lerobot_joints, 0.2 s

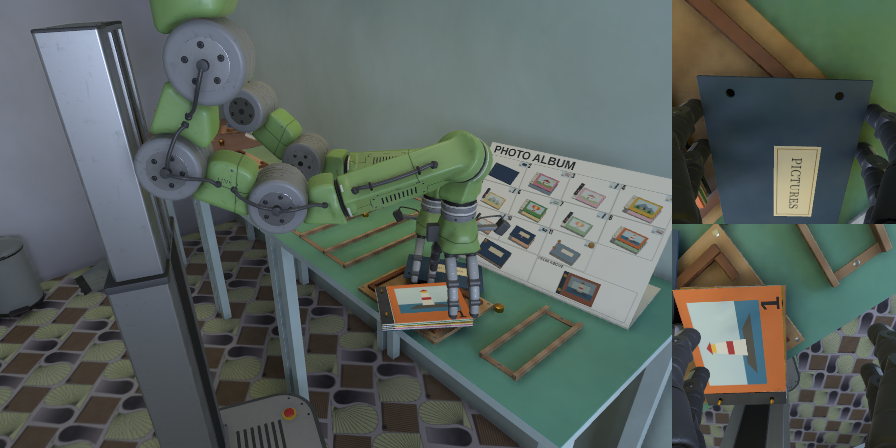R joints 14 -30 82 54 131 134 -139, 448 -289 116, 0 0 -100, -25 -97 0, 126, tips 18 -74 147, 18 74 147, -18 74 146, -18 -74 147. L joints -31 32 3 61 142 125 47, 498 -81 23, -13 -4 -99, 51 86 -10, 123, tips 18 70 146, 18 -70 147, -18 -70 147, -18 70 147. Torso joints 796. Base. Camera 68 -895 611, 23 86 -46, 96 -28 -5
{"right_j1.pos": 13.9, "right_j2.pos": -29.5, "right_j3.pos": 81.6, "right_j4.pos": 53.7, "right_j5.pos": 130.6, "right_j6.pos": 133.6, "right_j7.pos": -138.5, "right_grip.pos": 100, "right_thumb_x.pos": 18.1, "right_thumb_y.pos": -73.8, "right_thumb_z.pos": 146.6, "right_index_x.pos": 18.4, "right_index_y.pos": 74.0, "right_index_z.pos": 146.8, "right_middle_x.pos": -18.4, "right_middle_y.pos": 74.3, "right_middle_z.pos": 146.4, "right_ring_x.pos": -18.4, "right_ring_y.pos": -74.2, "right_ring_z.pos": 146.6, "left_j1.pos": -30.9, "left_j2.pos": 31.9, "left_j3.pos": 2.7, "left_j4.pos": 60.6, "left_j5.pos": 142.2, "left_j6.pos": 124.6, "left_j7.pos": 47.1, "left_grip.pos": 98, "left_thumb_x.pos": 18.1, "left_thumb_y.pos": 69.6, "left_thumb_z.pos": 146.4, "left_index_x.pos": 18.4, "left_index_y.pos": -69.9, "left_index_z.pos": 147.0, "left_middle_x.pos": -18.4, "left_middle_y.pos": -70.0, "left_middle_z.pos": 147.0, "left_ring_x.pos": -18.4, "left_ring_y.pos": 69.8, "left_ring_z.pos": 147.0, "t1.pos": 796.0, "forward.pos": 0.0, "left.pos": 0.0, "turn_left.pos": 0.0}

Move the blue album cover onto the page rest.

{"right_j1.pos": 13.9, "right_j2.pos": -29.5, "right_j3.pos": 81.6, "right_j4.pos": 53.7, "right_j5.pos": 130.6, "right_j6.pos": 133.6, "right_j7.pos": -138.5, "right_grip.pos": 100, "right_thumb_x.pos": 18.1, "right_thumb_y.pos": -73.6, "right_thumb_z.pos": 147.1, "right_index_x.pos": 18.4, "right_index_y.pos": 73.8, "right_index_z.pos": 146.0, "right_middle_x.pos": -18.4, "right_middle_y.pos": 73.7, "right_middle_z.pos": 146.2, "right_ring_x.pos": -18.4, "right_ring_y.pos": -73.6, "right_ring_z.pos": 146.4, "left_j1.pos": -30.9, "left_j2.pos": 31.9, "left_j3.pos": 2.7, "left_j4.pos": 60.6, "left_j5.pos": 142.2, "left_j6.pos": 124.6, "left_j7.pos": 47.1, "left_grip.pos": 97, "left_thumb_x.pos": 18.1, "left_thumb_y.pos": 70.6, "left_thumb_z.pos": 146.4, "left_index_x.pos": 18.4, "left_index_y.pos": -70.9, "left_index_z.pos": 147.0, "left_middle_x.pos": -18.4, "left_middle_y.pos": -71.0, "left_middle_z.pos": 147.0, "left_ring_x.pos": -18.4, "left_ring_y.pos": 70.8, "left_ring_z.pos": 147.0, "t1.pos": 796.0, "forward.pos": 0.1, "left.pos": 0.1, "turn_left.pos": 0.0}
